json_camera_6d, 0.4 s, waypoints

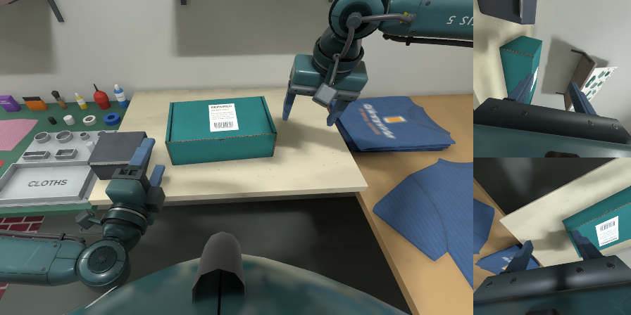R 145 -84 463, -3 50 87, -99 -14 5, 80. L -168 1 467, 9 -74 66, -1 -67 -74, 70. Base. Head -3 48. Camera 498, 0 -67 -74
{"right": {"position": [0.145, -0.084, 0.463], "rotation": [-0.141, 0.855, -0.499, -0.990, -0.135, 0.048], "gripper": 0.080}, "left": {"position": [-0.168, 0.001, 0.467], "rotation": [-0.996, -0.061, 0.061, -0.005, -0.667, -0.745], "gripper": 0.070}, "base": [0.000, 0.000, 0.000], "head": [-0.053, 0.838]}

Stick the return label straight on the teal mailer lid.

{"done": true}
